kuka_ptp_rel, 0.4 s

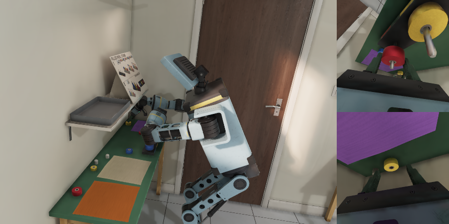R joints 77 50 -40 75 50 -68 21, 663 -472 54, 49 -7 -87, 14 99 0, 72. L joints 98 -8 -87 90 50 -69 37, 416 -234 84, 24 -48 -84, 89 46 -1, 57. Torso joints 369. Base. Camera 162 1384 804, 10 -94 -33, -99 -13 9

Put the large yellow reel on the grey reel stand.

L: PTP_REL {A1 -0.94, A2 0.07, A3 -0.68, A4 -0.54, A5 -0.87, A6 0.84, A7 -0.15}
L: GRIP(52.2)
